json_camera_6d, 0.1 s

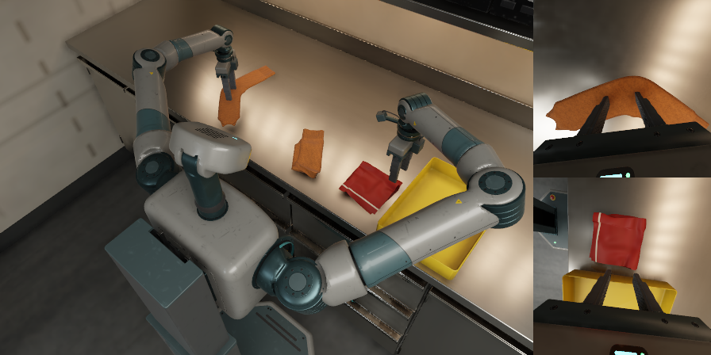R 404 -17 1305, 7 63 77, 67 -61 43, 50. L -147 -355 1764, 7 63 77, 21 -77 61, 60. Base. Camera 2060, -7 -63 -77
{"right": {"position": [0.404, -0.017, 1.305], "rotation": [-0.740, -0.484, 0.467, 0.668, -0.606, 0.431], "gripper": 0.050}, "left": {"position": [-0.147, -0.355, 1.764], "rotation": [-0.975, -0.115, 0.188, 0.207, -0.767, 0.607], "gripper": 0.060}, "base": [0.000, 0.000, 0.000]}

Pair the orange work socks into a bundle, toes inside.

{"right": {"position": [0.404, -0.017, 1.305], "rotation": [-0.740, -0.484, 0.467, 0.668, -0.606, 0.431], "gripper": 0.050}, "left": {"position": [-0.148, -0.351, 1.767], "rotation": [-0.975, -0.115, 0.188, 0.208, -0.766, 0.609], "gripper": 0.060}, "base": [0.000, 0.000, 0.000]}
